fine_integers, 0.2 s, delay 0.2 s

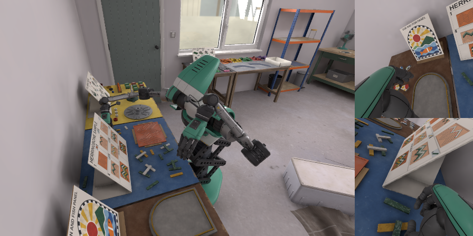R 575 -338 50, -13 15 -98, 55 83 5, 13, tips 17 26 106, 18 64 107, 6 44 74, -10 40 65, -21 39 59. L 445 319 316, 0 0 -100, -98 -19 0, 96, tips 15 12 123, 21 -106 124, 4 -106 125, -13 -107 122, -28 -104 102. Base. Camera 846 732 837, -53 -65 -55, -79 61 3
57490,-33795,4951,-8458,-28480,-1547,1309,1698,2581,10597,1779,6427,10725,597,4352,7360,-999,4002,6523,-2141,3911,5863,44520,31866,31631,24275,-19936,-35,9600,1506,1202,12308,2108,-10567,12423,399,-10620,12530,-1252,-10690,12154,-2813,-10440,10220,0,0,0

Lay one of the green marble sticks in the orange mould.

61192,-32326,2518,-7561,-28518,-1511,961,1740,2830,10594,1755,6425,10750,599,4349,7390,-1000,4017,6622,-2050,3907,5966,44494,31848,31632,24263,-19937,-42,9600,1506,1202,12308,2108,-10567,12423,399,-10620,12530,-1252,-10690,12154,-2813,-10440,10220,-16,1,1
